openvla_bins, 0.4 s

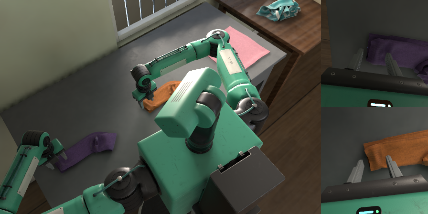R -68 -23 1282, 5 53 85, 72 -61 33, 54. L -436 232 1115, 5 54 84, 75 -58 32, 54. Base. Camera 1842, -2 -56 -83

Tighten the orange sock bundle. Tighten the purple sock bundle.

129 137 142 128 127 128 125 128 137 143 128 129 129 124 128 128 128
